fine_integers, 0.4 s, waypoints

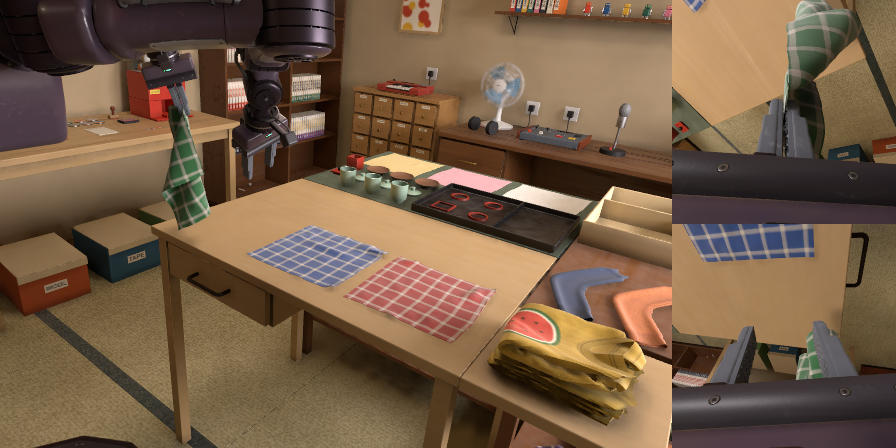R 492 -165 1020, 31 36 -88, -95 11 -29, 50. L 494 82 1104, 33 -1 -94, -72 64 -26, 2. Base. Camera -244 -889 1332, 76 52 -39, 59 -81 6
49214,-16486,102048,-18233,19237,637,5034,49372,8159,110356,-11962,25624,-2124,201,0,0,0

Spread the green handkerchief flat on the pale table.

49095,-15549,100813,-17908,18960,1682,5034,49291,8630,110363,-8271,27072,-1336,0,6,-11,0
